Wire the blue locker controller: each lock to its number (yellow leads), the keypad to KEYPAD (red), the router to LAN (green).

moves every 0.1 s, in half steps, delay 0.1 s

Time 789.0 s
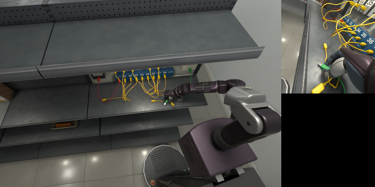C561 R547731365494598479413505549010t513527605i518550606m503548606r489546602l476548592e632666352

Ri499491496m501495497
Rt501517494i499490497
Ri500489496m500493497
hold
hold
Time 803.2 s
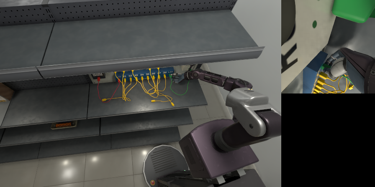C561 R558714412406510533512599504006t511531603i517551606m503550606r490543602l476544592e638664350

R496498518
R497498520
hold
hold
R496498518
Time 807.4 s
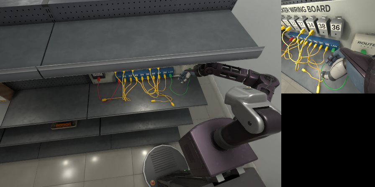C561 R566690381444572459477533591026t513520604i518559605m503559605r490559603l477561592e654644344

R471518441535448493500
R470520439535448493500
R470520439533448494500e492504506
R470522439533448494500
R470522441531448495500
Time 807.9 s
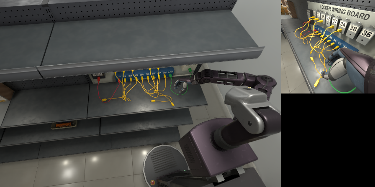C561 R560696365469588464435507575026t513520604i518559605m503559605r490559603l477561592e653647345

R474524446529448496500
R476528449527446495500
R481530458522446495500
R482532465520446494500
R488534477515444494500
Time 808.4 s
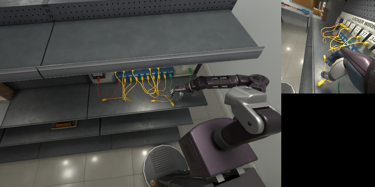C561 R555703355485595474410497542026t513520604i518559605m503559605r490559603l477561592e649650348

R494538485511442492500
R501542497508442489500
R505546506505442488500
R510550515503440489500
R514550522501440488500e450518521
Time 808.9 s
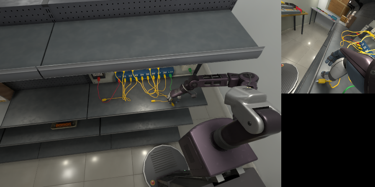C561 R556714354505598478400503494026t513520604i518559605m503559605r490559603l477561592e640652353

R515546524501446488500e454512520
R514538522500454491500
R511528517501466493500
R508520511502476495500
R505510504503488496500
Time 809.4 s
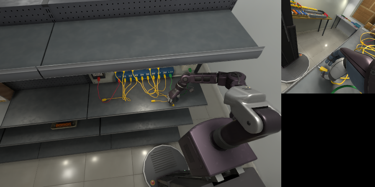C561 R560724360521596483412511454026t513520604i518559605m503559605r490559603l477561592e628656357

R501506502
R499502498502498499500
hold
hold
hold
R495508496
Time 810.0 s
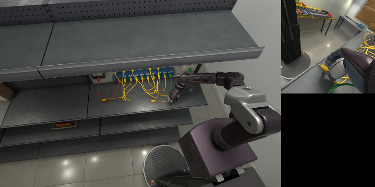C561 R561725360522596485413512452026t513520604i518559605m503559605r490559603l477561592e627657357

R493516495499502498500
R490522494
R488520495
R490520494
R493518495500502500500
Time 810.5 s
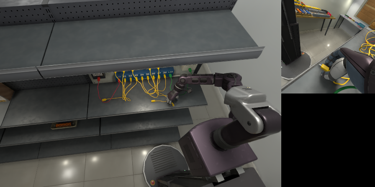C561 R559729360522596484413512453026t513520604i518559605m503559605r490559603l477561592e624660357

R497514495
R500510496
hold
R503508496r499501500
Rt500505500i500496500m500496500r499496500l500495500
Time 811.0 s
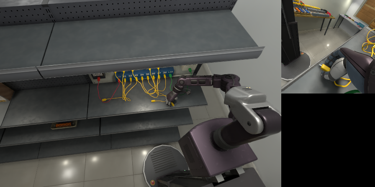C561 R558731359522596484412512454026t513520604i518559605m503559605r490558602l477561592e624661357

hold
Rt500505500m500496501l500495500
Rt500504500i500496500m500496501r500497501l500495500
Rt500504500i500496500m500496501r500497501l500494500
Rt500504500i500496500m500496500r500497501l500494500
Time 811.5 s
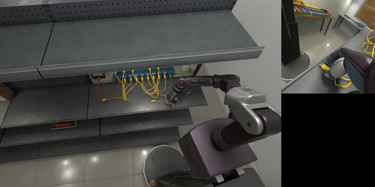C561 R558732359521596484412512453016t513526604i518555605m503553605r489553601l477555592e624661357

Ri500496500m500498500r500496501l500494500
Rt500501499i500499500m500501500r500496500
Rt500508498i500498499m500499500l500499500
Rt501515495i499494498m500497499r500500501
Rt502519493i499491497m500495498
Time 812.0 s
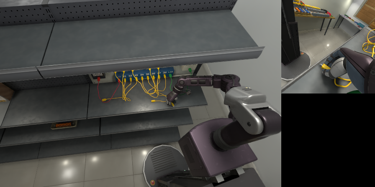C561 R558732359522596484412512453012t513527604i518552605m503551605r489547602l477547592e624661357

hold
Rt501516494i500490497m500494498
Rr500499500
hold
hold
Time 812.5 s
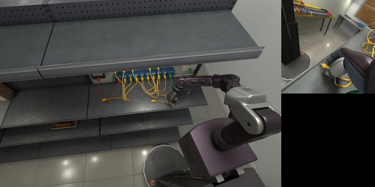C561 R558732359522596484412512453009t513530604i518552605m503551605r490546602l477548592e624661357

R502498499t501518493i499489496m501494498
R502494499
R499488498r500498499
R498482496t500512496i500492497m500495498
R496468500498504501500r500499499
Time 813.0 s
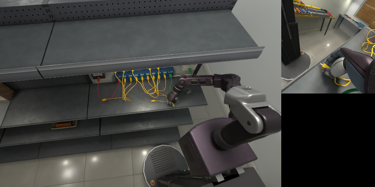C561 R559730359522596484412512454009t513530604i517552605m504551605r489546602l477548592e625660357

R490452507496510502500
R480438522491528500500e504472507
R470432534484544499500e500470509
R465436545478558500500e499476507
R462442549473566500500e500482504
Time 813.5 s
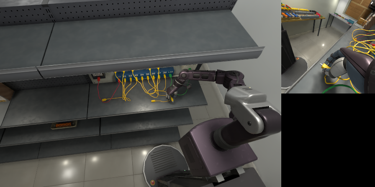C561 R554717364517594472404509473009t513529604i518552605m503551605r489546602l477548592e626655358

R469452545472566499500
R476460537472562499500
R486468530471560497500
R493474522471556497500
R501480515470550495500
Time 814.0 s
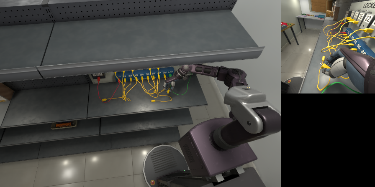C561 R548706374495584445404511525009t513529604i518552605m503551605r489546602l477548592e626652359

R507484510470546495500
R512486505470544495500e526486493
R515488499470544495500
R521488496471542497500
R523488492471540497500
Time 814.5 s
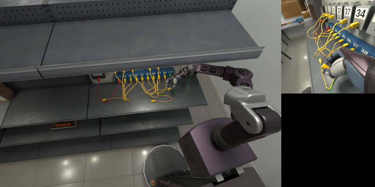C561 R550702375471566431424527558009t513529604i518552605m503551605r489546602l477548592e635649356

R524486490470540495500
R524484490470542495500
R525480487470544495500
R525478487468544494500
R522474486469546493500e538466478
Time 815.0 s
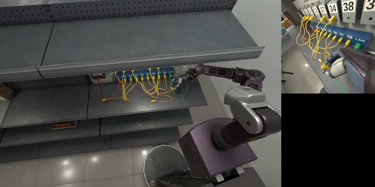C561 R556697374449551431447545572009t513529604i518552605m503551605r489546602l477548592e643646352

R520474487469546493500e537464476
R518472491470546495500e532462479
R514474493470544495500e528466481
R506482495480530497500
R501490497
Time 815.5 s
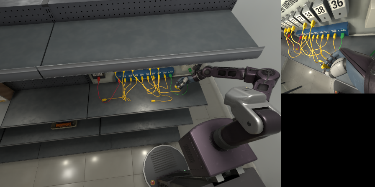C561 R560691372426538444479566572009t513529604i518552605m503551605r489546602l477548592e651637347

hold
hold
hold
hold
hold
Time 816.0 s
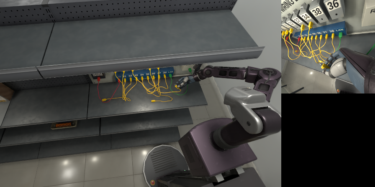C561 R560690372425537445480567571009t513529604i518552605m503551605r489546602l477548592e652636346

R504490498487518498500
R504480500474538498500
R505474504468548499500
R500476509466548500500
R495482516466546500500
